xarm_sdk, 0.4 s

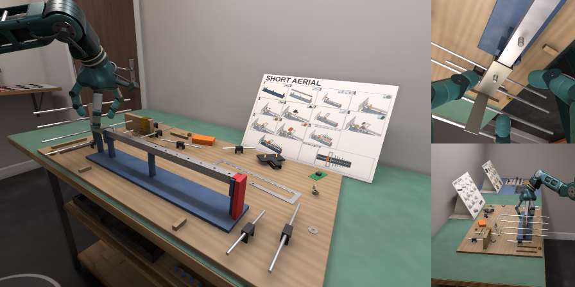R 412 -199 145, -2 31 -95, -100 2 3, 64, tips 0 -40 153, 35 20 153, -35 20 152. Base. Camera 110 -785 315, 78 49 -38, 55 -83 5
arm.set_servo_cartesian([411.7, -198.7, 145.5, 178.4, 18.0, -91.4])
arm.set_gripper_position(368)
arm.move_thumb(0.0, -40.2, 152.6)
arm.move_index(35.1, 20.3, 152.8)
arm.move_middle(-34.7, 20.0, 152.4)
base.move(0.0, 0.0, 0.0)

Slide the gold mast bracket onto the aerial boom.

arm.set_servo_cartesian([448.1, -194.6, 195.9, 177.6, 14.7, -91.4])
arm.move_thumb(0.0, -40.4, 152.6)
arm.move_index(34.9, 20.5, 152.9)
arm.move_middle(-34.2, 19.8, 152.4)
